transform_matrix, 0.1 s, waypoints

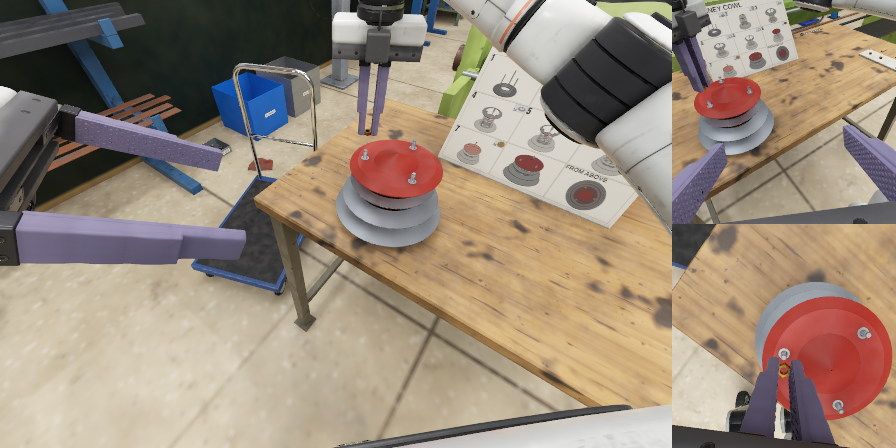R 600 -130 209, 0 1 -100, -22 -98 -1, 12. L 349 78 298, 21 -83 -52, -95 -29 8, 128. Base. Camera 147 -10 475, 64 -8 -76, -13 -99 0
right matrix: 0.976 -0.218 0.003 0.600 -0.218 -0.976 0.005 -0.130 0.002 -0.006 -1.000 0.209; gripper: 0.012
left matrix: 0.215 -0.955 0.205 0.349 -0.483 -0.287 -0.828 0.078 0.849 0.079 -0.523 0.298; gripper: 0.128
base: 0.000 0.000 0.000

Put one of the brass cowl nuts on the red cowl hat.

right matrix: 0.974 -0.225 0.001 0.599 -0.225 -0.974 0.001 -0.129 0.001 -0.001 -1.000 0.180; gripper: 0.009
left matrix: 0.215 -0.955 0.205 0.348 -0.483 -0.287 -0.827 0.079 0.849 0.079 -0.523 0.298
